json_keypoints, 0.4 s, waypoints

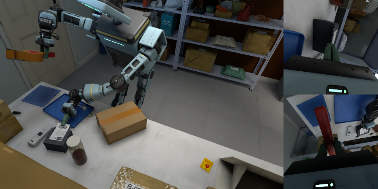R 491 -328 1095, 46 7 -89, -18 98 -1, 22. L 692 21 841, 88 40 -26, 24 10 96, 2. Base. Camera 1020 792 1729, -63 -40 -67, -56 83 2
{"right": {"points": [436.0, -336.7, 1201.2, 494.3, -348.5, 1094.9, 487.0, -307.3, 1094.6]}, "left": {"points": [586.6, -27.6, 872.4, 694.5, 22.0, 851.7, 689.1, 19.8, 830.1]}, "base": [0.0, 0.0, 0.000]}

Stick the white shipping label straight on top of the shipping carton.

{"right": {"points": [434.6, -336.9, 1202.1, 492.1, -337.5, 1096.4, 488.6, -317.8, 1096.2]}, "left": {"points": [586.2, -27.1, 872.9, 693.7, 22.4, 851.0, 688.9, 20.4, 831.7]}, "base": [-0.1, 0.1, 0.000]}
